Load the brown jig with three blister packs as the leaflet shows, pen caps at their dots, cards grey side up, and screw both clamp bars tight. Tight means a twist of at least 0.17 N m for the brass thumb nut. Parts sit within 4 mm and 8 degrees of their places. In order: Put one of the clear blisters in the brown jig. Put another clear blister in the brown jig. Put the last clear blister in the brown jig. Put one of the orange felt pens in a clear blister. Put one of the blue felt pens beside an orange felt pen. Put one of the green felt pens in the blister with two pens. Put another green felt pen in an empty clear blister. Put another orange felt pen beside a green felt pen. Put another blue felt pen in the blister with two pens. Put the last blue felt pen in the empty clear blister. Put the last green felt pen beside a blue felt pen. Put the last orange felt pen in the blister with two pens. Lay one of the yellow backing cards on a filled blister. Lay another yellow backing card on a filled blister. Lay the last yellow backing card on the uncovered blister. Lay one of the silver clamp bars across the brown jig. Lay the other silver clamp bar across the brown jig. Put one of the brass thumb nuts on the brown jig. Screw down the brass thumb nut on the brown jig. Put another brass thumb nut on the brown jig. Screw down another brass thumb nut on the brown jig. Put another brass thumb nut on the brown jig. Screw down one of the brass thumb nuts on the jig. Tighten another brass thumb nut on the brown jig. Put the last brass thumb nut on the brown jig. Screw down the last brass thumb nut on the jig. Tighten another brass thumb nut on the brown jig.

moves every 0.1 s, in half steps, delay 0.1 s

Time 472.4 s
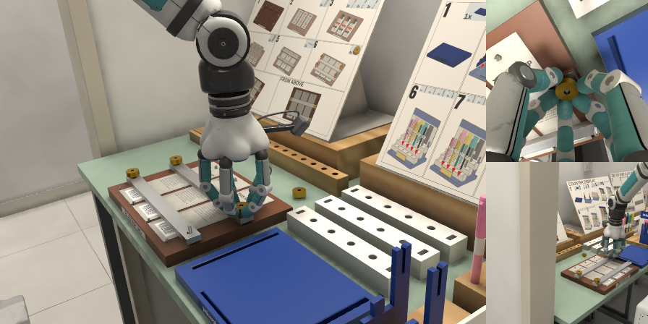C523 R491586411500600500422500437022t500479648i519504645m504517645r488513646l481497646e412459408

Rm504502500r497501498l498497499
Ri503499500
Rm501501500l499500500
R498490498m499500500l500501500
R498480498r501500500
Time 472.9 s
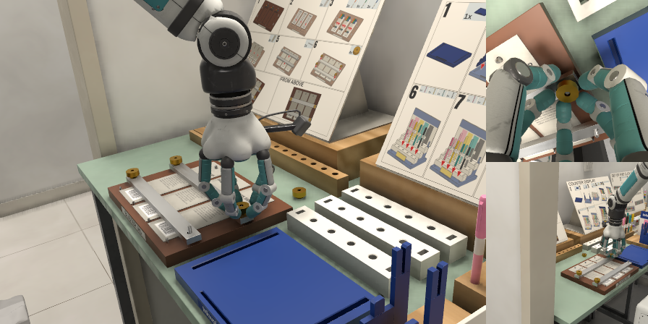C523 R492586411501600500423500437029t500475648i524502645m508520645r484514644l479494645e412459408

R496468503500472500500
R493462507500434500500i500496501m503500501r501502502l499499501
R488470519500406500500t500501499i499494501m505500501r501503502
R479484529500394500500i499493501m506500501r501503501
R475494536500388500500i500495501r501503501l499499501
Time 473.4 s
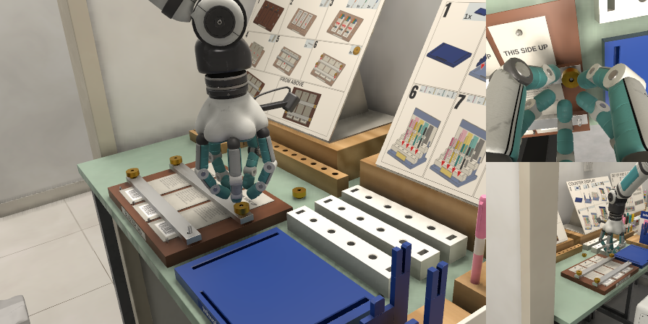C523 R491579413501600500455501411029t500475647i523499646m509519646r485516646l479494645e407457408

R475496536500388500500i500497501
R477498535500388502500i500498500m501500500l499499501
R477498535500388502500
R475498536502388502500i500499500m501500500
R475498536502388500500
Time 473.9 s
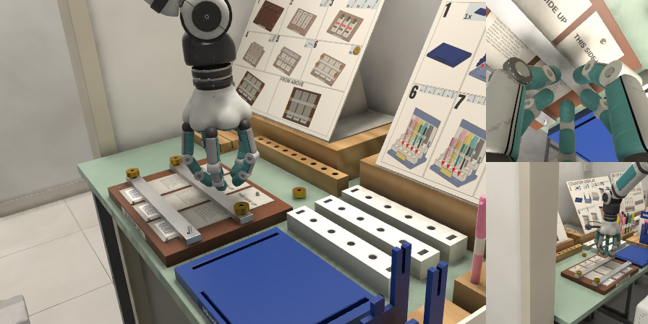C523 R485578423500600500554500416031t500476647i522493646m513519646r486519647l478493647e403455412

R477498535500388500500
R475500538500388500500
R477500537500390500500
R477498535500390500500
R475498536500388502500
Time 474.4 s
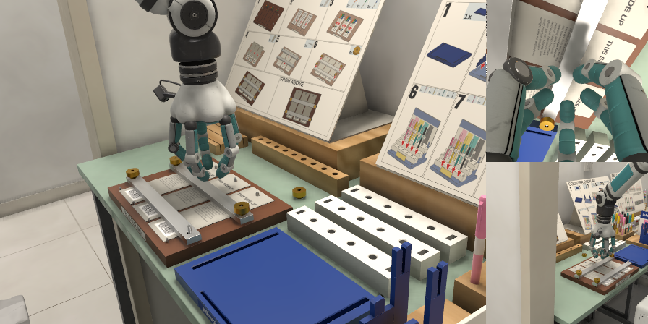C523 R478578433500600500600500504031t500476647i523493647m514519646r487519647l478493647e400453415

R475498536500388502500
R477498535502388502500
R477498535502388500500
R475498536500388500500
R475498536500388500500
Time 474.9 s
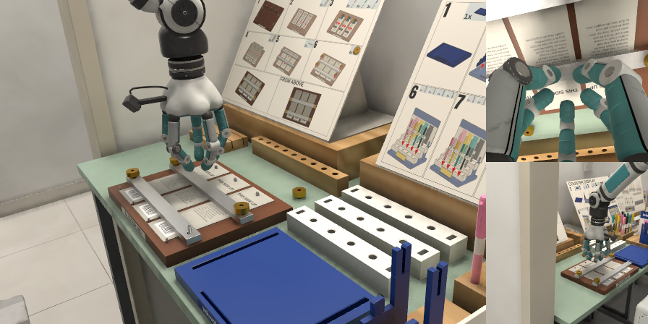C523 R472578443499600500547501588031t500476647i523493647m514519646r487519647l478493647e397452418

R477498535500388500500
R477500535500388500500
R475500536500388502500
R475498536500390502500
R477498535502390500500
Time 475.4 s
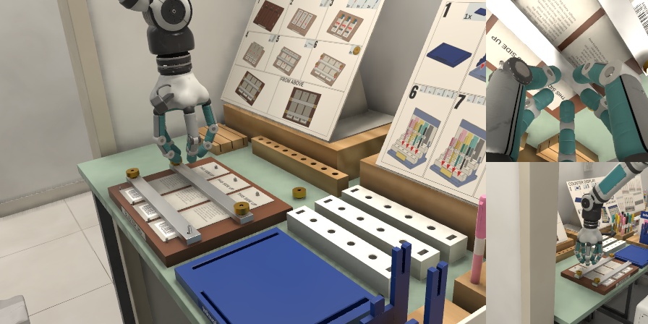C523 R466578454500600499447501585031t500476647i523493647m514519646r487519647l478493647e394452421

R477498535502388500500
R476502533500388500500
R478506533500390500500
R482516524502408500500
R488528513502436502500
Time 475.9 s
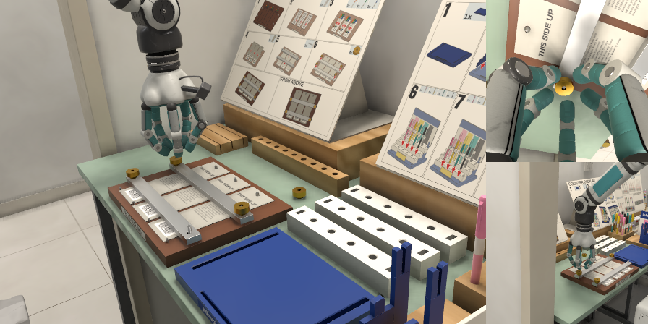C523 R460579464501600499400501498031t500476647i523493647m514519646r487519647l478493647e392451424

R495532503500466502500
R498526500500488500500
R500514498
hold
hold
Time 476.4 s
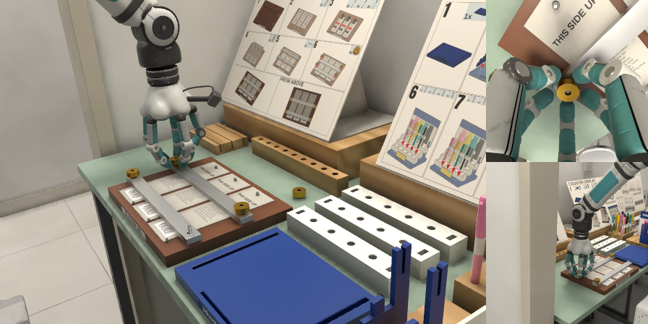C523 R459586466501600499405500467031t500476647i523493647m514519646r487519647l478493647e395453427

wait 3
R499498496
hold
hold
Ri499500500r500499500l501500500
R500498498500502500500t500504500i496501500m498497500r502496500l504501500
R500498498500506500500t500505500i495502500r503496500l505502500
R500498498500516500500t500505500i495502500m497496500r503496500l505502500
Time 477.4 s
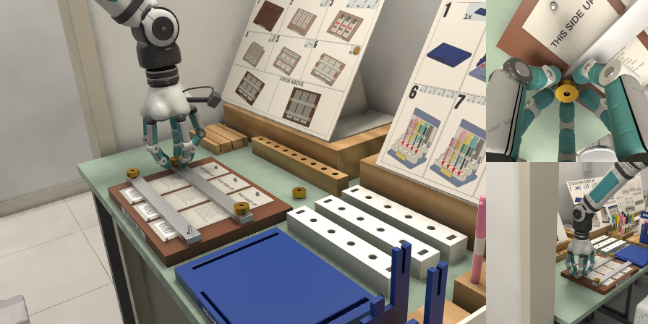C523 R459586466501600499405501468030t500477647i522493647m514519646r487518647l479493647e395453426

R500498498500550500500t500505500i495502500m497496500r501499500l505502500
R502500498500586500500t500505500i495502499m497496500l501500499
R502500498500602500500t500505500i499500499m498498500r500500499
R500500498500606500500t500503498i493502497m495496497r504493497l508500497
R498498498500606498500t500507495i489504493m489491492r508487492l514504493
